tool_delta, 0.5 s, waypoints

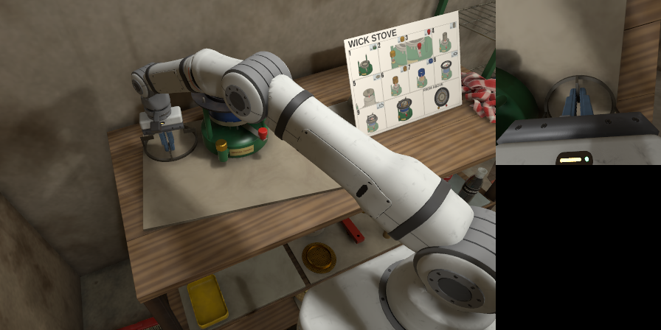R -266 646 711, -1 100 1, -97 -1 -23, 6. Base. Camera 697, -4 72 69, 100 5 0

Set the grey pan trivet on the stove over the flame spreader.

R498501485500500500494 B500500500
